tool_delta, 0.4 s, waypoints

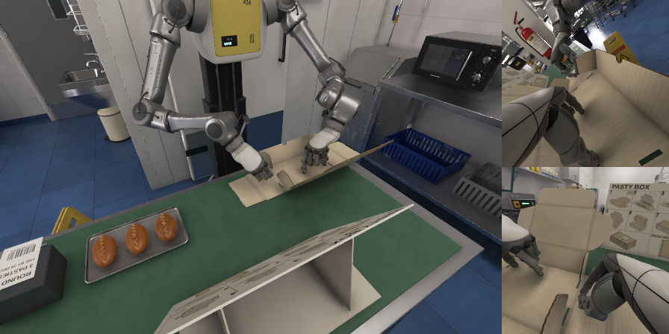R 50 517 614, 44 86 25, 49 0 -87, 0, tips 18 45 129, 20 57 130, 7 47 72, -11 44 64. L 229 534 677, 5 99 -10, 86 1 51, 52, tips 11 -4 134, 15 -98 135, 7 -47 79, -11 -43 69. Base. Camera 1420, -1 62 78, 100 2 0

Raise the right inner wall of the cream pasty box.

R470502475502494489522t498479493i498521494m500500503r500499506 L503503516497501499502t500502500i500499500m500500499r500500500 B500500500
